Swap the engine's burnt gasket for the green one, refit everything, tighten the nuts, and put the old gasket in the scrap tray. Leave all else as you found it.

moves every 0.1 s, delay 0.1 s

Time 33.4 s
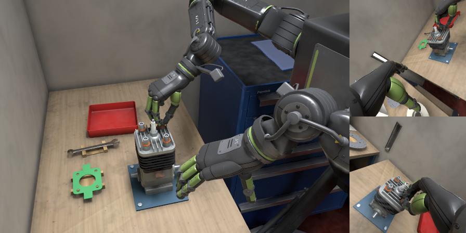C535 R490624423485598490414482452004t517536624i524554625m506556626r490540562l479539556e526564515 L519607346500600500596500472096t515512623i521394624m504394625r487393622l472396602e598568286

R500500501498470501500r500501497l500500498
R499499501497476501500
R499500501498479501500t498511496m499490495r500501498l500501498
R499499501499479501500t498510497i498495499m499491496r500501498
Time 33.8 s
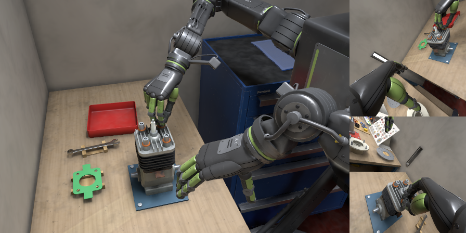C535 R490624423489598481446478419004t517536624i524554625m507557626r490540559l479540553e534567523 L519607346501600500596500472096t515512623i521394624m504394625r487393622l472396602e598568286

R499499501500478501500t498512496i498495498m499491495e497507499
R498500501500477500500r500501499l500501499
R498500501500475500500r500501499e490512494
R498499501500474501500l500501499
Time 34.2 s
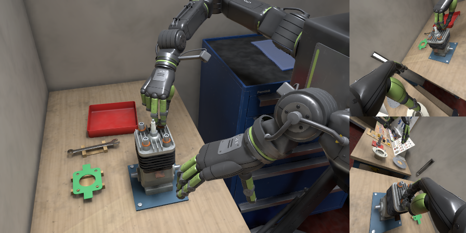C535 R489624424494597478474477406005t516535624i524554625m506556625r490541557l478541552e533569522 L520607346500600500596500472096t515512623i521394624m504394625r487393622l472396602e598568286

R498499501500473500500e484511487
R497499500502463500500
R497499499503452501500
R498499498503447502500t497511496m499490495r499501500
